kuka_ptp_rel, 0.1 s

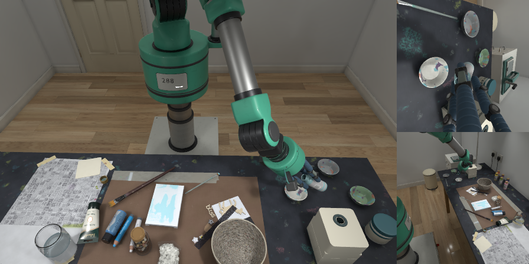R joints -24 21 66 49 58 49 121, 693 498 97, -11 65 -75, -62 54 56, 33. Torso joints 147. Camera 1183 185 750, -73 -5 -68, -4 100 -2

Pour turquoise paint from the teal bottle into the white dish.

GRIP(19.4)
